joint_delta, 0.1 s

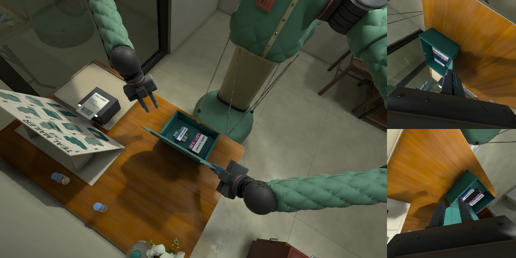R joints 69 65 -82 121 91 -61 -3, 641 -233 890, 3 46 -89, -81 53 24, 30. L joints 79 48 -96 101 124 -60 -39, 720 106 887, -28 -65 -71, 90 7 -42, 2. Torso joints 677. Base. Camera 966 65 1565, -44 -14 -89, -51 85 12

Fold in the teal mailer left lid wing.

R483501520447600508278500 L515523484554429564508498 B500500500
